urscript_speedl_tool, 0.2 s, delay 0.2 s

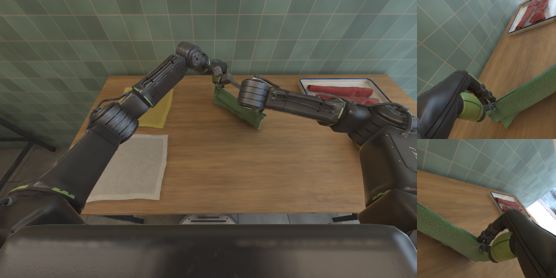R 192 430 410, 11 98 16, 70 -19 69, 2, tips 12 33 125, 24 50 126, 6 51 126, -10 43 56, -22 42 51. L 52 429 554, 15 98 11, -69 18 -70, 0, tips 18 -35 125, 25 -50 126, 6 -49 124, -10 -42 56, -22 -42 51. Base. Head 0 57. Camera 541, 0 84 54, 100 0 0

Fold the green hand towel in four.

speedl(in_tool([-0.002, -0.025, 0.006, -0.02, -0.01, -0.04]), a=5) # right
rq_move(255) # right
set_thumb([0.000, 0.000, 0.000]) # right
set_index([0.000, 0.000, 0.000]) # right
set_middle([0.000, 0.000, 0.000]) # right
set_ring([0.000, 0.000, 0.000]) # right
set_little([0.000, 0.000, 0.000]) # right
speedl(in_tool([-0.004, 0.024, 0.005, 0.05, 0.00, 0.01]), a=5) # left
rq_move(255) # left
set_thumb([0.000, 0.000, 0.000]) # left
set_index([0.000, 0.000, 0.000]) # left
set_middle([0.000, 0.000, 0.000]) # left
set_ring([0.000, 0.000, 0.000]) # left
set_little([0.000, 0.000, 0.000]) # left
set_base([0.000, 0.000, 0.00])
set_head([0.00, 0.00])
